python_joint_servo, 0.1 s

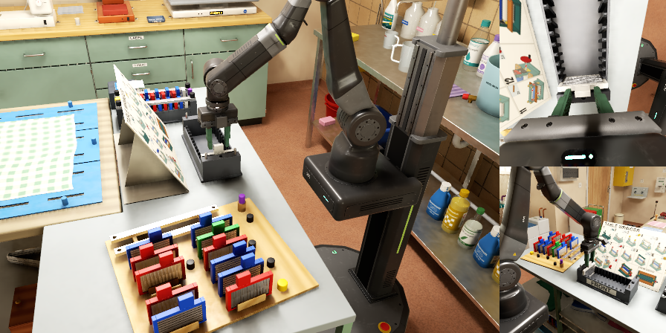R joints 11 30 99 2 51 77, 461 -139 953, 0 2 -100, -100 -2 0, 42. Torso joints 467. Base. Camera 730 931 1630, -27 -78 -57, -95 31 3
arm.servo_j([0.191, 0.524, 1.729, 0.028, 0.887, 1.337])
arm.gripper.move(0.042)
torso.move(0.467)
base.move(0.000, 0.000, 0.000)

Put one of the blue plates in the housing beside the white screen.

arm.servo_j([0.171, 0.490, 1.717, 0.028, 0.934, 1.359])
